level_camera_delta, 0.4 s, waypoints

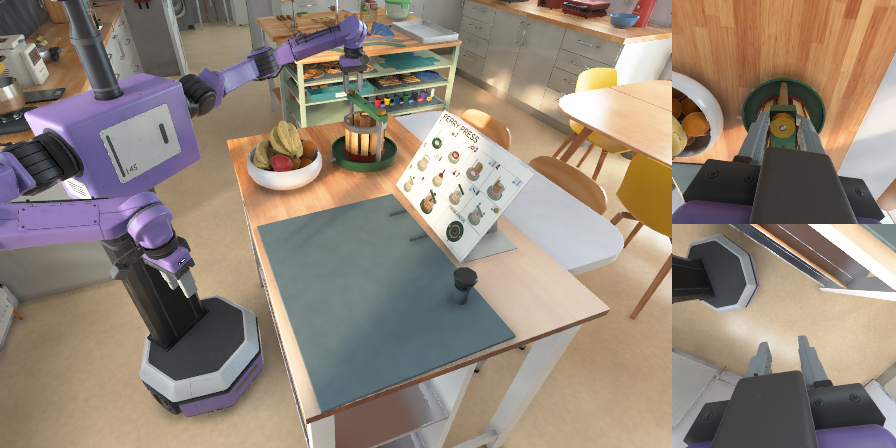R -350 641 566, 4 100 7, 86 0 -51, 38. L 58 532 1460, 0 100 1, 97 0 26, 41. Base. Camera 1674, -1 64 77, 100 1 0

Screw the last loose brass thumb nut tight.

R500500500501500500500 L500500499500480500500 B500500500
